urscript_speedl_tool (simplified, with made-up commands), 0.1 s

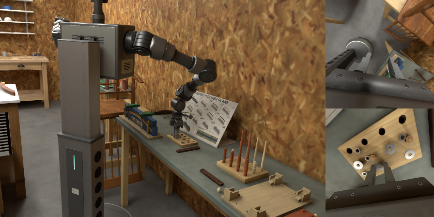R 116 637 1642, 0 100 0, 27 0 -96, 22. L -475 359 2012, 0 100 0, 66 0 75, 48. Base. Camera 667, 1 27 96, 100 -5 0

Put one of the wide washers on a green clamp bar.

right: speedl(in_tool([0.001, 0.000, -0.150, 0.00, 0.00, 0.00]), a=5)
right: rq_move(255)
left: speedl(in_tool([0.000, 0.000, 0.000, 0.00, 0.00, 0.00]), a=5)
left: rq_move(144)
set_base([0.000, 0.000, 0.00])
